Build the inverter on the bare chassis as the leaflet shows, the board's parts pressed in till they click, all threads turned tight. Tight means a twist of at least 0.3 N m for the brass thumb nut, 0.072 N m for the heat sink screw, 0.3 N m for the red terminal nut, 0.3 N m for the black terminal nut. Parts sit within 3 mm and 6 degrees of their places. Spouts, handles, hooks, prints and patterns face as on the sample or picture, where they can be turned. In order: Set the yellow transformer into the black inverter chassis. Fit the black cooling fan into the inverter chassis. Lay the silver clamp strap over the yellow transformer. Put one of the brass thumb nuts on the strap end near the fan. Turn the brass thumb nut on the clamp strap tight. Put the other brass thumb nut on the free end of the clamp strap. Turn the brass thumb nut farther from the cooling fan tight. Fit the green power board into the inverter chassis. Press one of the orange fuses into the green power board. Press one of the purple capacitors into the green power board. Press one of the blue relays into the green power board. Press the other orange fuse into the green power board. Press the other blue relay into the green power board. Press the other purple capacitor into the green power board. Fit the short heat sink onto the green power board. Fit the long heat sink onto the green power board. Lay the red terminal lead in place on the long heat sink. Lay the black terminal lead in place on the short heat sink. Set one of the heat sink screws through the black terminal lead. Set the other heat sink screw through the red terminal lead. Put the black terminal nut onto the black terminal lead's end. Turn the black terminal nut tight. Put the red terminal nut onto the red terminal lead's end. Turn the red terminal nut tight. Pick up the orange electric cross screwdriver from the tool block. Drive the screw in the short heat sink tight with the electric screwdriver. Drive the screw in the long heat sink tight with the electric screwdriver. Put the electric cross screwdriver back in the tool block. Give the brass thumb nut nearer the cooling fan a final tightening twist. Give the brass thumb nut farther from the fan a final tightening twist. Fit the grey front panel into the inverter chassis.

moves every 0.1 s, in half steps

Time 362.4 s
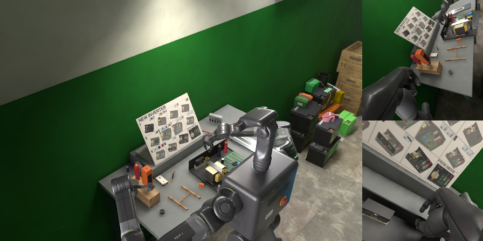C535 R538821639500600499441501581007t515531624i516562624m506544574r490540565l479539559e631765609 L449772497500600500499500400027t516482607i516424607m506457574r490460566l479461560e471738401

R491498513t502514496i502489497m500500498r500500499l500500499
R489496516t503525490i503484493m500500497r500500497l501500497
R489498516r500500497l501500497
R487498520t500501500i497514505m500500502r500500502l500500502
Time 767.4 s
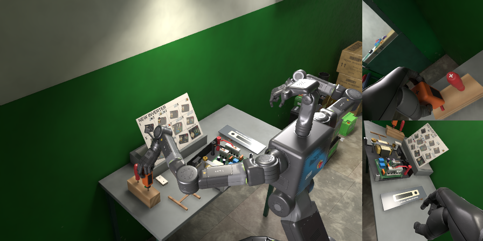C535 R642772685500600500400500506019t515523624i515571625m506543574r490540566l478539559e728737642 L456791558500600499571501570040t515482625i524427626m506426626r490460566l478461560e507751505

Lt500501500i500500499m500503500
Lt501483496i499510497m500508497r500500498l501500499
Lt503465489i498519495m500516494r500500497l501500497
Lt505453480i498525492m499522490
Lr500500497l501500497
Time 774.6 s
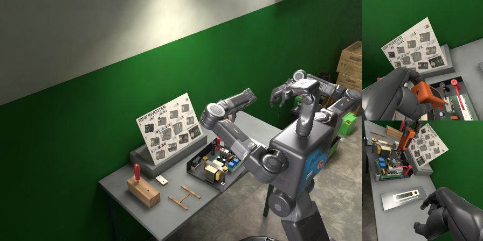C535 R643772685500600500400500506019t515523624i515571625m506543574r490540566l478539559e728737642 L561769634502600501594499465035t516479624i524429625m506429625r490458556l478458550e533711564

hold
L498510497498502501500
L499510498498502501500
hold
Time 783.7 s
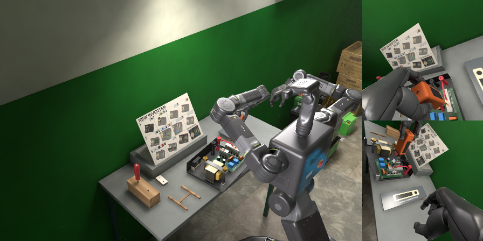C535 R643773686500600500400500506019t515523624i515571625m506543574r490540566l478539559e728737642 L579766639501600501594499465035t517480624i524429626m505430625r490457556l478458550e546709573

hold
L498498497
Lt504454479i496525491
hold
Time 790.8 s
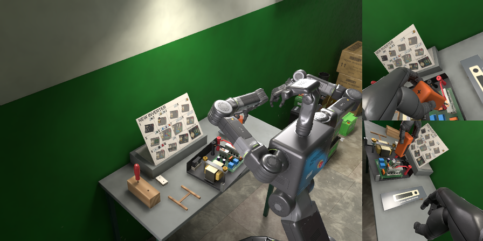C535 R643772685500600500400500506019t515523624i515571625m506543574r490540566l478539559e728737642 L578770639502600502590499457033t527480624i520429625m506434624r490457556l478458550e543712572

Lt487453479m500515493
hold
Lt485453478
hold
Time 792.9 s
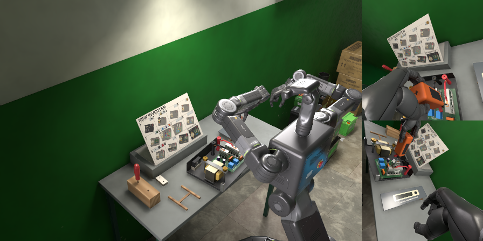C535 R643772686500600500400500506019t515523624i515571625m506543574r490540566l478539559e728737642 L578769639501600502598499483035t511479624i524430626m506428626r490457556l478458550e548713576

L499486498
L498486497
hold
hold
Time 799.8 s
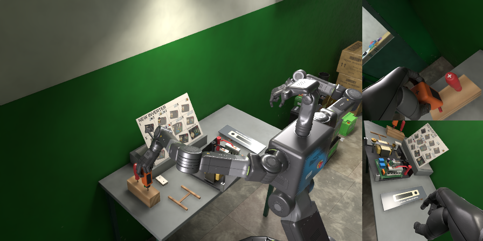C535 R642772685500600500400500506019t515523624i515571625m506543574r490540566l478539559e728737642 L454791559498600502575500567035t513479624i523429626m505429625r490457556l478458550e507723506

hold
L499500498t503475493i499513497m500512496
Lt499500500i501500500m501500500
Lt499501500i500499500m500499500
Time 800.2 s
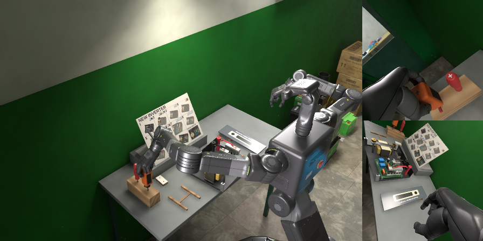C535 R643772685500600500400500506019t515523624i515571625m506543574r490540566l478539559e728737642 L454791559498600503575500567038t513481624i523428626m506428626r490457556l478458550e507723506

L500500500t499501500i500498500m500498500
Lt500500499i500498500m500498500
Lt500501500i500497500m500498500
Lt502507500i500493500m500492500r500502503l500501503
Lt502509500i500490500m500489500r500503504
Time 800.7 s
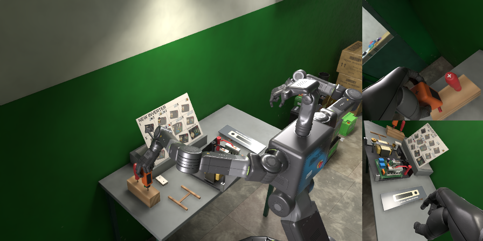C535 R642772685500600500400500506019t515523624i515571625m506543574r490540566l478539559e728737642 L454791560498600503575499567045t513484624i523424626m506424626r490457557l478458551e507723506

Lt502506500i500494499m501493499r500502506l501502506
Lt501502500m501498499l500501503
Lm500501500
Lt501499500r500500502l500500502
Lr500500502
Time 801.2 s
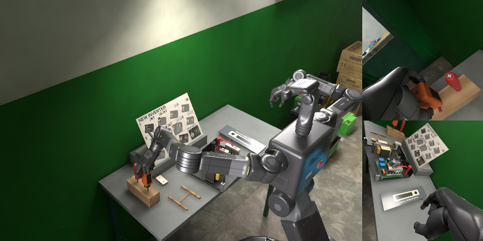C535 R642772685500600500400500506019t515523624i515571625m506543574r490540566l478539559e728737642 L454791560498600503575499567057t515490624i523418625m506417625r490460562l478460556e507723506

Lr500500502
Lr500500502l500500502
Lr500500502
hold
R498486497t500499500i500501500 L500486500l501501501
R492466495 L498466501
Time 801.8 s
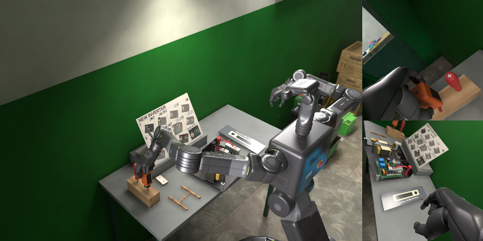C535 R642772685500600500400500506019t515523624i515571625m506543574r490540566l478539559e728737642 L454791559498600503575500567057t515489624i523418625m506417625r490460566l478460559e507723506

R473468484 L500444500501506502500e507472488
R443492463 L507432493500514500500
R422516445 L514440484500524500500
R415524438 L516464480500532500500
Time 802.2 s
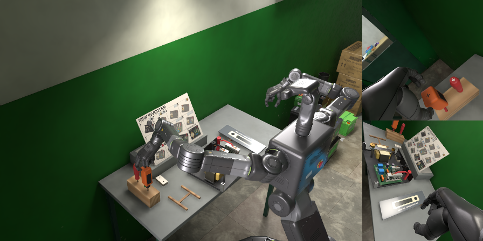C535 R632770679500600500400500505020t515522624i515572625m506543574r490540566l478539559e724737647 L455778559498600503581500559057t515489624i523418625m506417625r490460566l479461560e509717500

R414526436500502500500 L518484479500536500500
R414524436 L519492478500536500500
R415524438 L519496481500536500500
R416524440 L519498481499536498500
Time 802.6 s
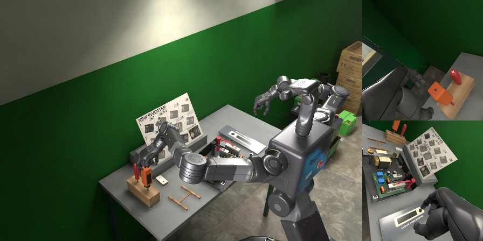C535 R613775665500600500400500506020t515522624i515572625m506543574r490540566l478539559e713739656 L459776554499600503594500535057t515489624i523418625m506417625r490460566l479461560e511719487

R417526441 L519496481499536498500
R417526441e422510541 L519496481500536500500
R418526439e412508537 L520496480500536500500
R417524437501502502500 L519496478500536500500
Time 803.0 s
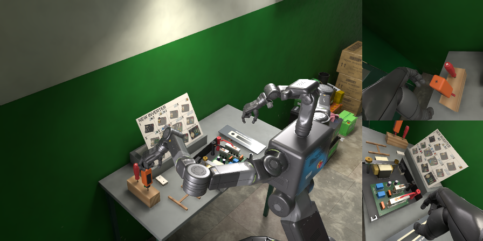C535 R597781654500600500400500506020t515522624i515572625m506543574r490540566l478539559e695742665 L463775551500600503599500512057t515489624i523418625m506417625r490460566l479461560e514723476

R419524440 L519496478500536500500
R417526441 L520496480500536500500
R416526440 L521496482500536500500
R416524440 L521496482498536501500
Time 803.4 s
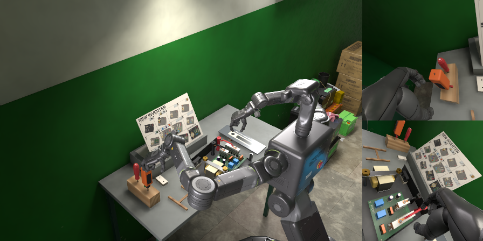C535 R576787640500600500400500507020t515522624i515572625m506543574r490540566l478539559e673746669 L467775546500600502598500481057t515489624i523418625m506417625r490460566l479461560e519729465

R417526441500502500500e391516496 L523496480498538501500
R419526440e393514488 L523496480500538500500
R419524440e394516480 L521494482500536500500
R420526442e400520474 L521496482500536500500
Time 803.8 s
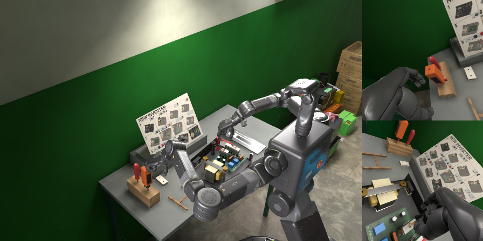C535 R558793627501600500400501508020t515522624i515572625m506543574r490540566l478539559e649750667 L471774541501600502589500455057t515489624i523418625m506417625r490460566l479461560e524735457

R418524443e399518465 L523494480500536500500
R419524440e406518461 L523496480500536500500
R421524444501502502500 L521494482501536502500
R428524447 L521494482500538500500
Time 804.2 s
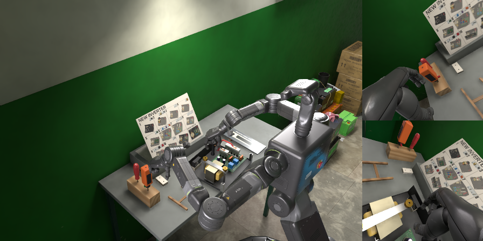C535 R541798615501600500400501508020t515522624i515572625m506543574r490540566l478539559e628754659 L475774538501600502576500435057t515489624i523418625m506417625r490460566l479461560e529741452

R445526459 L521494482498538501500
R473532480 L522496483498536501500
R492528495 L524496482500536500500
L524494482500536500500
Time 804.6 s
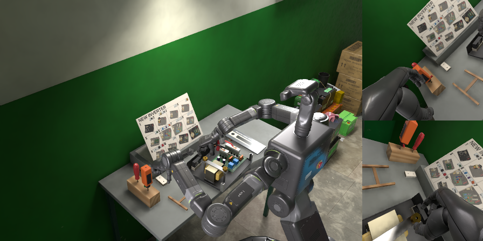C535 R531805608501600500400501509020t515522624i515572625m506543574r490540566l478539559e620758653 L480774533501600501553501415057t515489624i523418625m506417625r490460566l479461560e532744449

L521494482498536501500
L520496480498536501500
L520498480500536500500
L520496483500534500500
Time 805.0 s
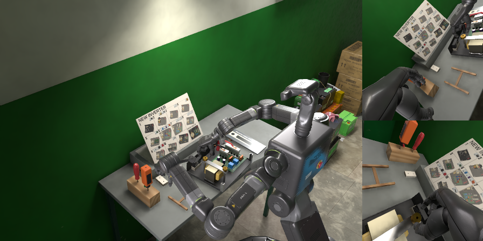C535 R531806608500600500400500509020t515522624i515572625m506543574r490540566l478539559e620758653 L483773529500600501531501405057t515489624i523418625m506417625r490460566l479461560e535746447

L517496486500530500500
L515498490500522500500
L510498494500512500500
hold
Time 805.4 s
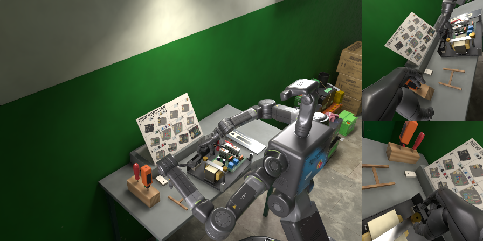C535 R531806608500600500400500509020t515522624i515572625m506543574r490540566l478539559e620758653 L487773526500600501512501401057t515489624i523418625m506417625r490460566l479461560e535747447

hold
hold
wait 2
R504498502 L505498504
hold
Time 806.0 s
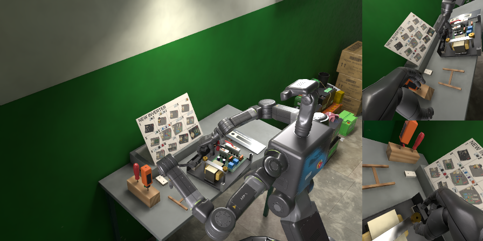C535 R531806608500600500400500509020t515522624i515572625m506543574r490540566l478539559e621758653 L487773527500600501512501401057t515489624i523418625m506417625r490460566l479461560e535747447

hold
R503500501
hold
R503500501
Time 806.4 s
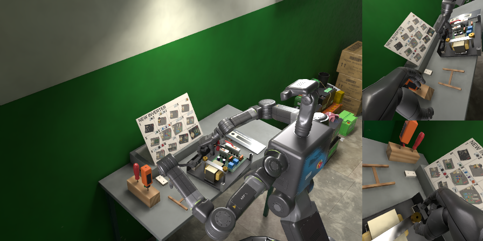C535 R531806608500600500400500509020t515522624i515572625m506543574r490540566l478539559e621758653 L487773527500600501512501401057t515489624i523418625m506417625r490460566l479461560e535747447

R503508501
R503520501
R504524502
R503522501
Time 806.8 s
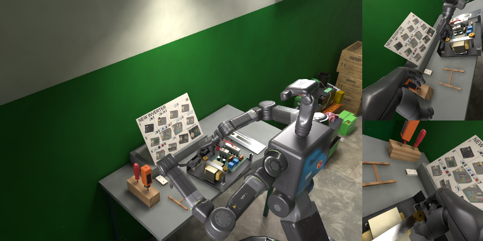C535 R532810609500600500400500509020t515522624i515572625m506543574r490540566l478539559e621760653 L487773527500600501512501401057t515489624i523418625m506417625r490460566l479461560e535747447

hold
R503502501
R503498501
hold
Rt500502500i499498500
Rt501507499i501494499m500500499r500500499
Rt500501500i500499500m499500500r500500501
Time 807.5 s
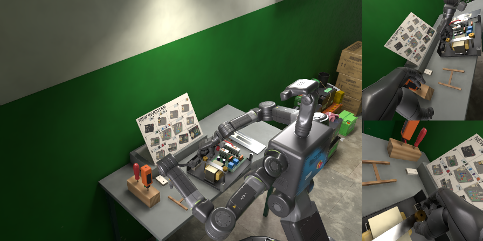C535 R532811609500600500400500509017t515524624i515570625m506543574r490540566l478539559e621761652 L487773527500600501512501401057t515489624i523418625m506417625r490460566l479461560e535747447

R501498502t501507499i501493499m500500499r500500499
R501498502500502500500t499498501i499502501m500500501r500500501
R501498502500512500500e493496497
R501498502498522501500t499497501
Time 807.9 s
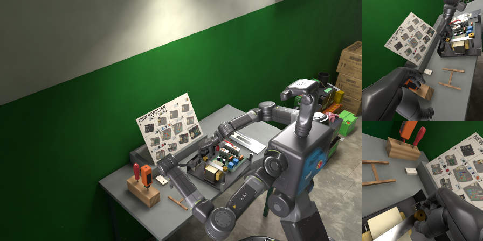C535 R532811609500600500401500513016t515525625i515569626m506543574r490540566l478539559e621761652 L487773527500600501512501401057t515489624i523418625m506417625r490460566l479461560e535747447

R503498501500526500500
R503498501500526500500t500499500
R503498501501516502500
hold
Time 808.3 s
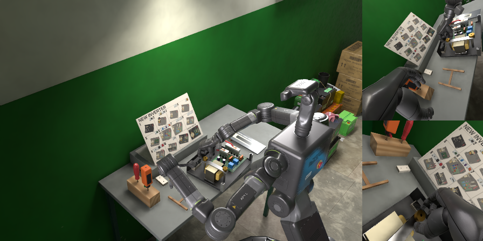C535 R532811609500600500404500528018t515524625i515570626m506543574r490540566l478539559e619762650 L487773527500600501512501401057t515489624i523418625m506417625r490460566l479461560e535747447

hold
hold
R501498502t500507500i500494500
hold
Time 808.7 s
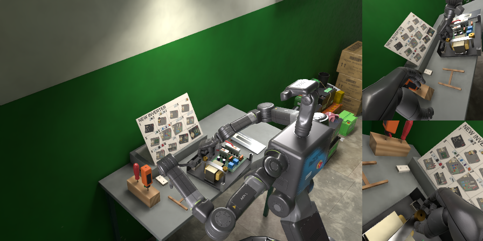C535 R532811609500600500404500529017t515525625i515569626m506543574r490540566l478539559e619762650 L487773527500600501512501401057t515489624i523418625m506417625r490460566l479461560e535747447

Rt500506500i500493500
Rt500501499i500493499
Rt500504499i500497499
Rt502521493i503481493m500500498r500500498l501500499
Rt505538484i507467484m500500497r500500497l501500497
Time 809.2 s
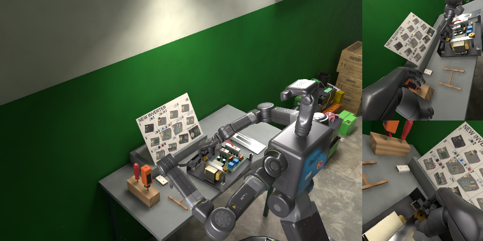C535 R532811609500600500404500529010t514528624i515562625m506543573r490540566l479539559e619762650 L487773527500600501512501401057t515489624i523418625m506417625r490460566l479461560e535747447

Rt507548475i509458475m500500497r500500497
Rm500500497r500500497l501500497
Rt506546476m500500497r500500497l501501497
Rm500500497r500500497
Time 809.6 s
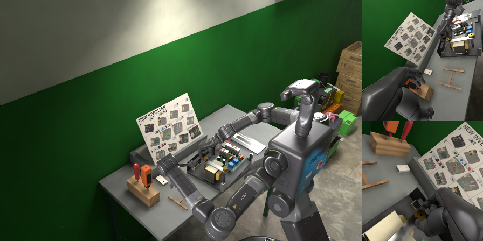C535 R532811609500600500404500529008t515530624i515563625m506544570r490540562l479540555e619762650 L487773527500600501512501401057t515489624i523418625m506417625r490460566l479461560e535747447

Ri509458474m500500497r500500497l500500498
Rm500500497r500500497l500500498
R501496502500510500500
R501496502500526500500t507545475m500500497r500501498l500501498
